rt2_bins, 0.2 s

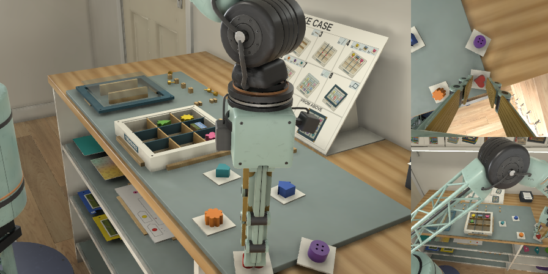R -245 -887 56, 0 0 -100, -92 -40 0, 40. Base. Camera -879 -1059 546, 84 33 -43, 37 -93 0

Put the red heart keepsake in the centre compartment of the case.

0 128 128 127 127 127 128 225 128 128 128
